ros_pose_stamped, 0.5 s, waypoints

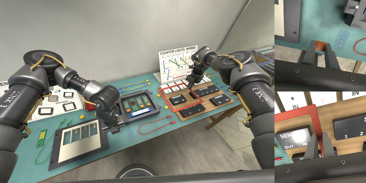R 665 -444 975, 0 -1 -100, 30 -95 0, 13. L 354 107 955, 0 -1 -100, 29 -96 1, 21. Base. Camera 129 -4 1533, 67 -3 -74, -5 -100 0
right_pose: {position: {x: 0.6648, y: -0.4436, z: 0.9746}, orientation: {x: 0.988, y: 0.151, z: -0.001, w: 0.003}}
right_gripper: {position: 0.0130}
left_pose: {position: {x: 0.3540, y: 0.1070, z: 0.9552}, orientation: {x: 0.989, y: 0.148, z: 0.001, w: 0.003}}
left_gripper: {position: 0.0211}
base: {forward: 0.0000, left: 0.0000, turn_left: 0.000}

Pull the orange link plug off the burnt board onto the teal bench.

right_pose: {position: {x: 0.6649, y: -0.4439, z: 0.9745}, orientation: {x: 0.989, y: 0.151, z: -0.001, w: 0.001}}
right_gripper: {position: 0.0000}
left_pose: {position: {x: 0.3457, y: 0.1117, z: 0.8951}, orientation: {x: 0.989, y: 0.149, z: -0.001, w: 0.001}}
left_gripper: {position: 0.0000}
base: {forward: 0.0001, left: 0.0000, turn_left: 0.000}
